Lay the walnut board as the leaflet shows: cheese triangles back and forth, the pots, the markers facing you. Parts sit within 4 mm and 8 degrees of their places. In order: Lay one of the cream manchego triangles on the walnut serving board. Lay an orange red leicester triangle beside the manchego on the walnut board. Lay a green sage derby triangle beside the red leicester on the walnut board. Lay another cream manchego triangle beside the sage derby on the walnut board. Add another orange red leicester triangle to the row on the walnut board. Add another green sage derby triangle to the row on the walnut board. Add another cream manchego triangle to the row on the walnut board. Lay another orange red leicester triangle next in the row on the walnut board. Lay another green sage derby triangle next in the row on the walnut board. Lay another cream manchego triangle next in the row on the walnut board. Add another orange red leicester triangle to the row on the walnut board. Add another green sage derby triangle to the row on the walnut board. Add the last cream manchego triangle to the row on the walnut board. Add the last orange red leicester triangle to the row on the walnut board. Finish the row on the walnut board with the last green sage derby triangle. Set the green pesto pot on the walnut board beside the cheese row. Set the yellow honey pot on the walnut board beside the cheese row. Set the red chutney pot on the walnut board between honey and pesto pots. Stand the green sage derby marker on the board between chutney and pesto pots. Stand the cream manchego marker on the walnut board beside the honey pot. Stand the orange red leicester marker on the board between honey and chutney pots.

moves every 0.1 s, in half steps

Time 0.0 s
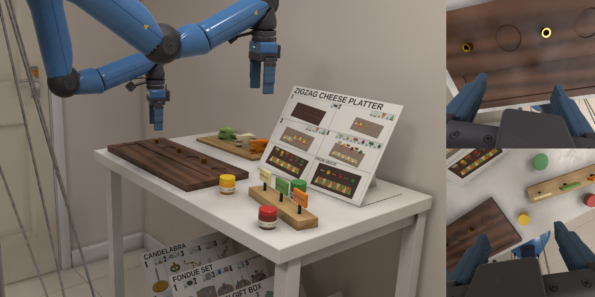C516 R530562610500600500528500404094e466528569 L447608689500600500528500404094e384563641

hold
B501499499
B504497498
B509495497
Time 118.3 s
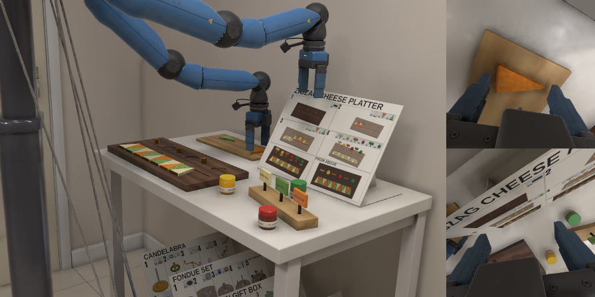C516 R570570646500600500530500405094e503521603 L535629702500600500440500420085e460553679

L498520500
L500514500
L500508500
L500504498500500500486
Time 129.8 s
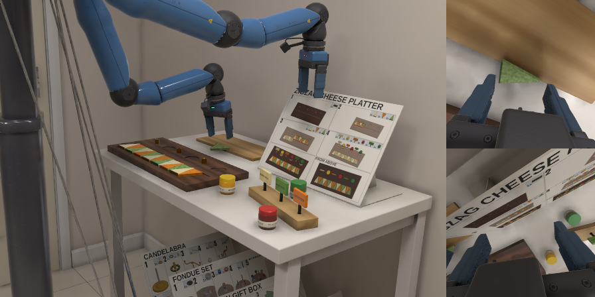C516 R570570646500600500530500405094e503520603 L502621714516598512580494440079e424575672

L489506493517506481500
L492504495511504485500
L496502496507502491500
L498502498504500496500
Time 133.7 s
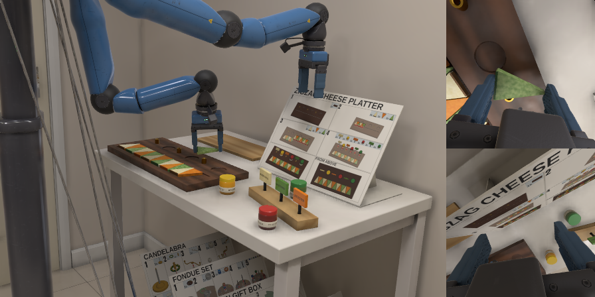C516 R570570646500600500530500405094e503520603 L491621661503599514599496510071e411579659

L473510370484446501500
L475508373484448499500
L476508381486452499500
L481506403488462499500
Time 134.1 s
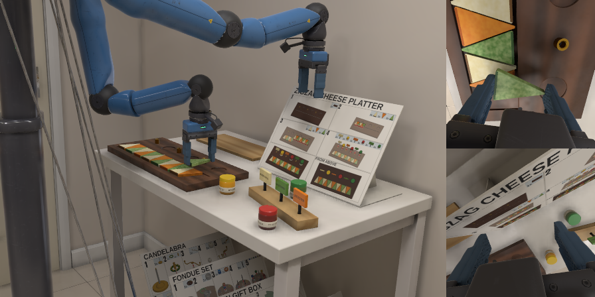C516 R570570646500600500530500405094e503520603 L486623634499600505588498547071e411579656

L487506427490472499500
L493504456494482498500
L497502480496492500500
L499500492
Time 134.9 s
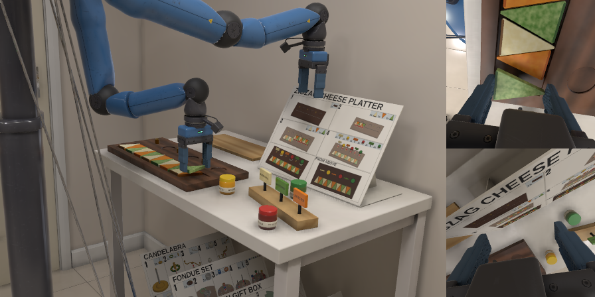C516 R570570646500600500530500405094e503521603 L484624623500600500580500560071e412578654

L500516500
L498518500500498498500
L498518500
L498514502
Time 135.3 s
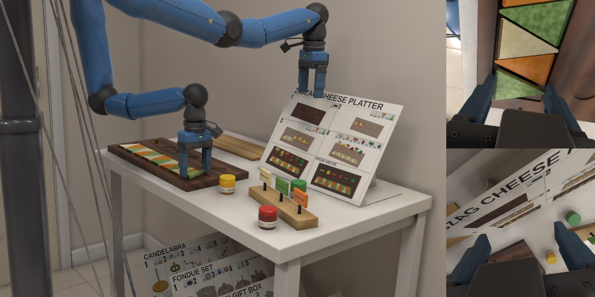C516 R570570646500600500530500405094e503521603 L484628623500600500579500561071e411579655

L496510502
L496506500
L498504500502500500514
hold
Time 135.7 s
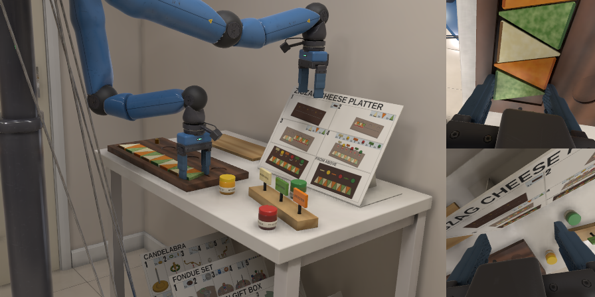C516 R570570646500600500530500405094e503521603 L483629623500600500579499561071e410579655

hold
hold
hold
L498500500
L498500500500500500500
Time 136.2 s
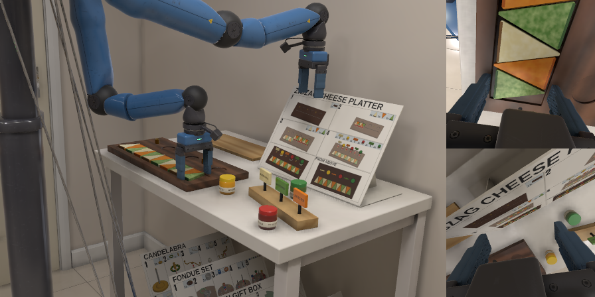C516 R570570646500600500530500405094e503521603 L483629623500600500579499561085e410579655

L498494500
R498500494 L496488502
R495500478 L483478513
R489506457500500500472 L462470529
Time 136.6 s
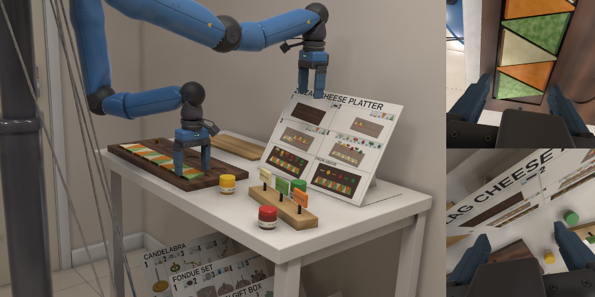C516 R569570643500600500530500405094e502523602 L480626625500600500579500561085e409579655

R481524431 L429472551
R476548411 L403478573
R473582402 L389488582
R473612400 L393496579
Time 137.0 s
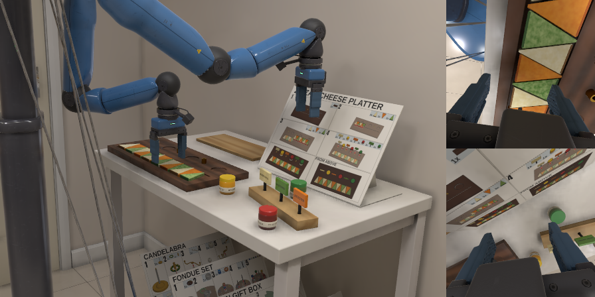C516 R564584623500600500530500405071e496543591 L460622641501600500579499561085e388579663

R473632398 L418500562
R475634399 L449500540
R480616407 L475500518
R483588421
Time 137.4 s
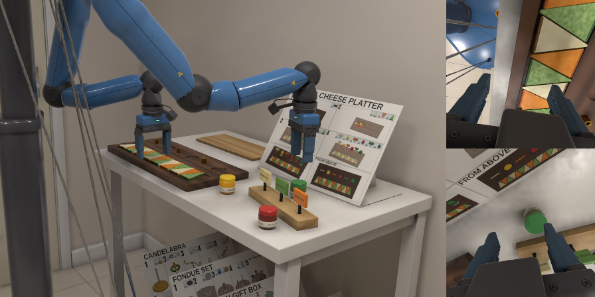C516 R559611602500600500530500405066e485559577 L450622648501600500579499561085e372576666

R486554447
R492526474
R497508492
hold
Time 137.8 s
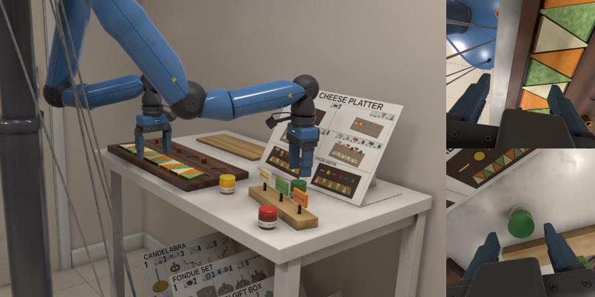C516 R558616597500600500530500405066e482563573 L450622648500600500579499561085e373576666

L500500502
hold
R500500498
R500508498
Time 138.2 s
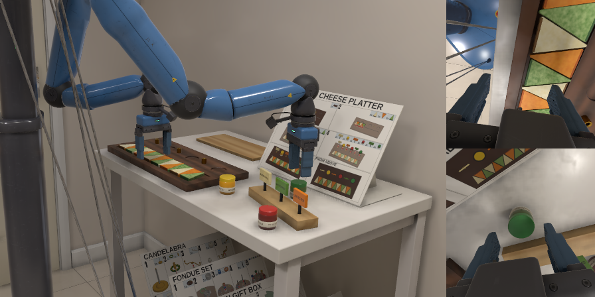C516 R558617597500600500530500405066e482563573 L450622648500600500579500561085e373576666

R500518498
R500526500
R500534500
R500534498
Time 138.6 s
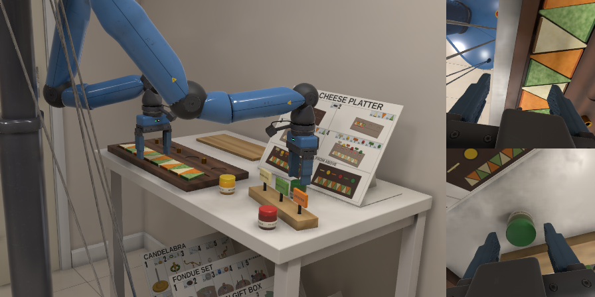C516 R558623597500600500530500405066e481563573 L450622649500600500579499561085e373576666

R500532498
R500526500
R500518500
R500510500
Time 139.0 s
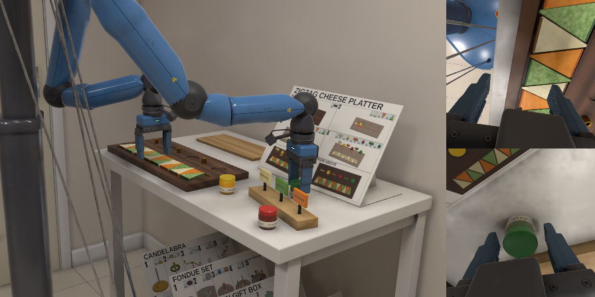C516 R558628596500600500530500405066e482563573 L450622648500600500579499561085e373576666

R500504500500500500475
hold
hold
hold
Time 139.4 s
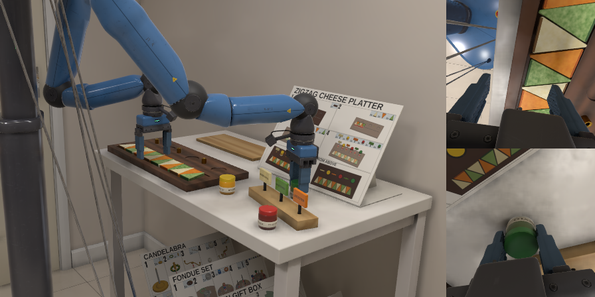C516 R558629596500600500530500405045e482563573 L450622648500600500579500561085e373576666

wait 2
R500498500500500500496
R500494500
R498486502
R492474507
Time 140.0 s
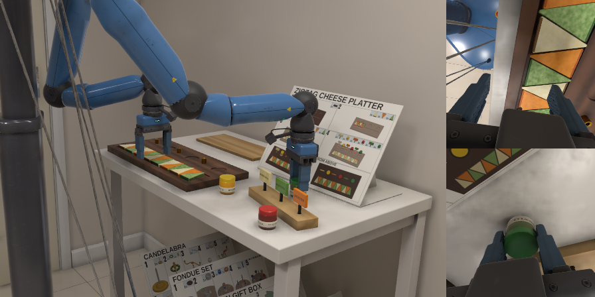C516 R558627597500600500530500405045e482563573 L450622648500600500579500561085e373576666

R481466513
R456466533
R430472555
R411480572
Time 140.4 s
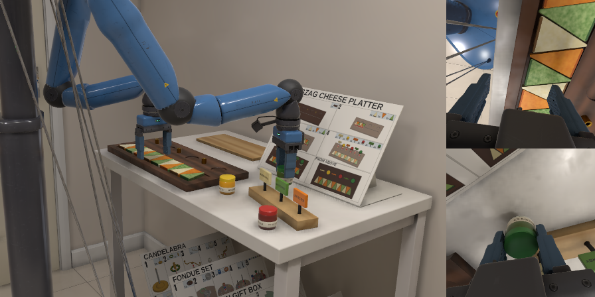C516 R546620606500600500530500405045e474567574 L450622648500600500579500561085e373576666

R397486581
R391492584
R393498583
R393500583
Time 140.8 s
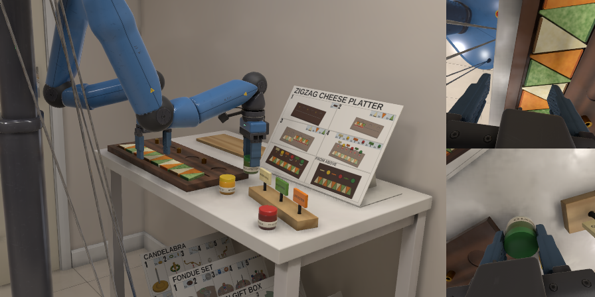C516 R523619624500600500530500405045e460572577 L450622649500600500579500561085e373576666

R395500583
R405500575
R420500564
R447500542
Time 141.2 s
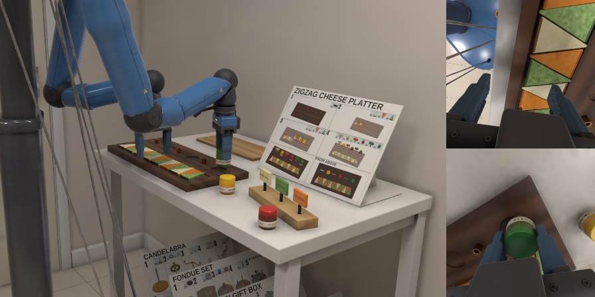C516 R504619639500600500530500405045e452574580 L450622649500600500579500561085e373576666

R473500522
R491500509
hold
hold
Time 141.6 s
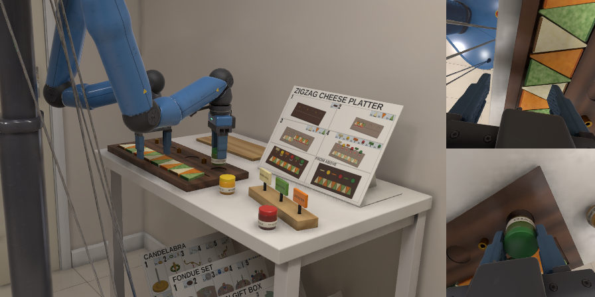C516 R501619641500600500530500405045e451574581 L450622648500600500579500561085e373576666

hold
R500504500 L498496500
R500510500 L498494504
R498516500 L499490514
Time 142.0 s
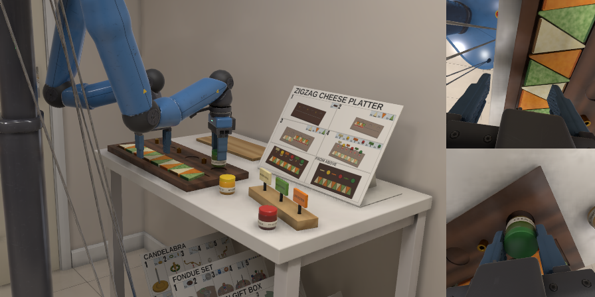C516 R501620641500600500530500405045e451574581 L450621649500600500579500561085e372576665

R498518500 L500488530
R500516500 L500490558
R500512502 L500496586
R500506502 L501498606
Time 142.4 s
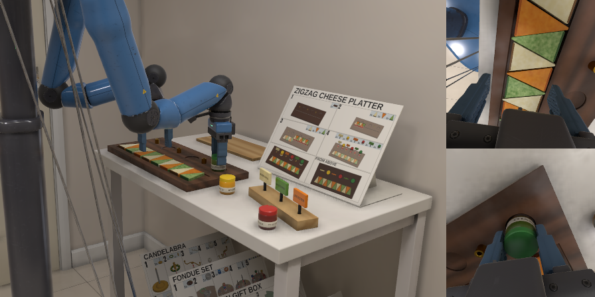C516 R501624641500600500530500405045e451574580 L450619664500600500579500561085e371575659

R500502500500500500521 L502498618
L501496626
L499492630
R500496500 L491492629502500502500
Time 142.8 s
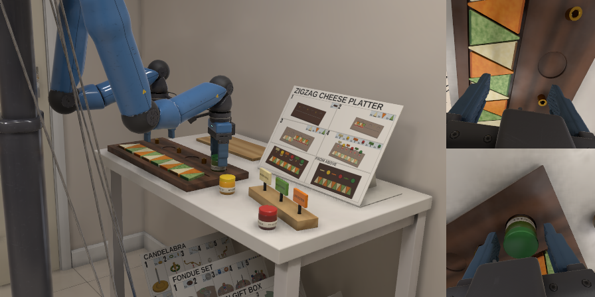C516 R501624641500600500530500405066e451574580 L450618692501600499579500561085e382577650

R500488500 L480490624
R500476500 L464490619
R500466496 L446490614
R499462484 L427490603
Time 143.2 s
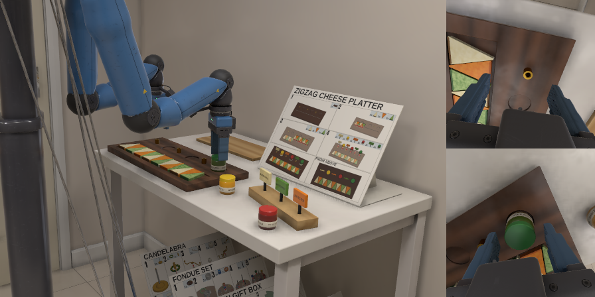C516 R502618640500600500530500405066e451574580 L440616717500600499579500561085e394579654

R502464468 L414492588
R503472456 L414494568
R502480448 L425494547
R502490446 L450496527
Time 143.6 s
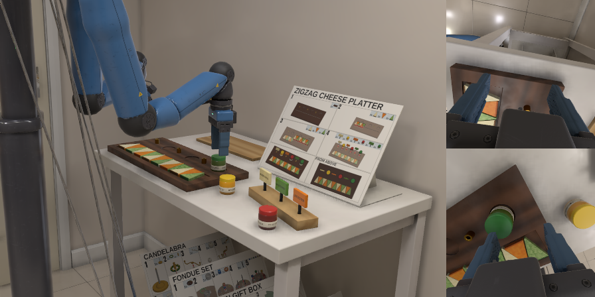C516 R502612631500600500530500405066e449576576 L423615730501600500579500561085e398580658

R505496450 L473498514
R503500462
R502500476500500500500
R501500490 L500500500
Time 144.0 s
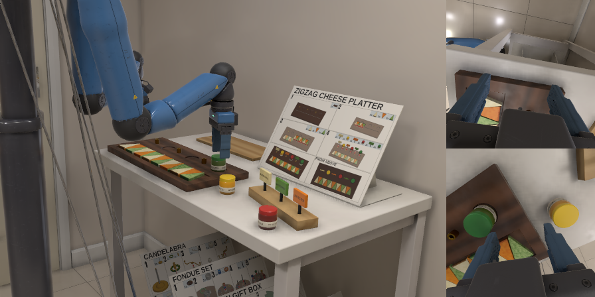C516 R503612623500600501530501405066e447577571 L421615731500600500579500561085e398580658

hold
hold
hold
B495503506
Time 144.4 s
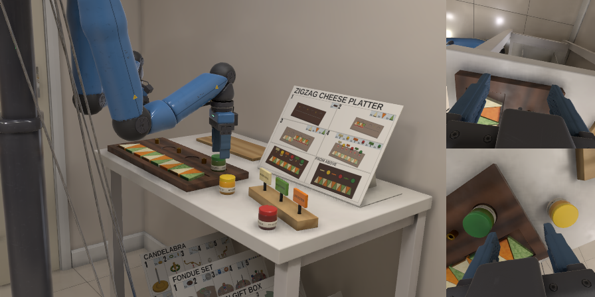C516 R503613623500600500530500405066e447577571 L421615731500600500579500561085e398580658

B485509516
B475515527
B468519534
B465520538
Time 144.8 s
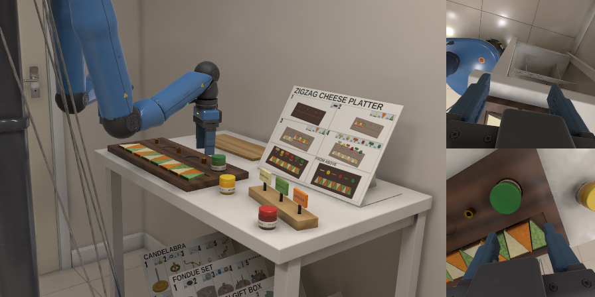C516 R488613636499600500539501408066e438577577 L396615736499600500574500568085e383580661

B466519536
B472516530
B482510520
B492504509
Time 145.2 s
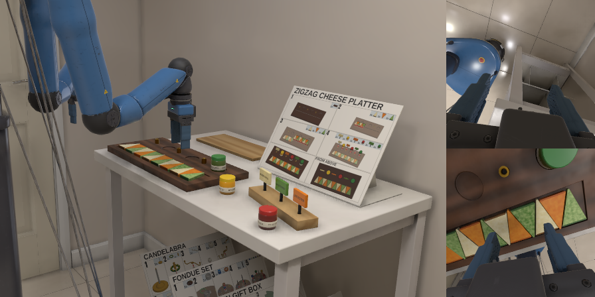C516 R471612645500600500546500411066e426577584 L372615738501600500568500573085e364580662

hold
hold
hold
hold
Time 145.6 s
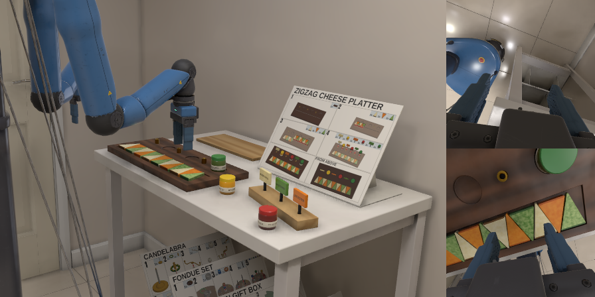C516 R473613645499600500546501411066e426577584 L374615738500600500568500573085e364580662

hold
hold
hold
hold
